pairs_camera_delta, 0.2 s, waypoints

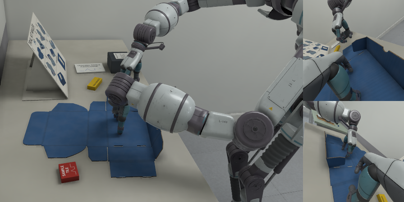R -101 -66 1488, -13 91 38, -52 27 -81, 26, tips 24 25 138, 25 88 134, 8 54 92. L -128 88 1315, -12 86 50, 17 52 -84, 46, tips 20 -12 152, 21 -102 154, 8 -54 92. Base. Camera 772, 10 -86 -50

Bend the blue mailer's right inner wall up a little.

R: position x=-15 y=+1 z=+11 rotation rx=+1.7 ry=-10.3 rz=-5.9 grip=+3 thumb thumb_x=+0 thumb_y=-1 thumb_z=-4 index index_x=-1 index_y=+4 index_z=+1 middle middle_x=+0 middle_y=+0 middle_z=+1 | L: position x=+0 y=+25 z=+13 rotation rx=-1.1 ry=+0.3 rz=-0.8 grip=+1 thumb thumb_x=+1 thumb_y=-1 thumb_z=+1 index index_x=+1 index_y=-2 index_z=+0 middle middle_x=+0 middle_y=+0 middle_z=-1 | base forward=+0 left=+0 turn_left=+0.0
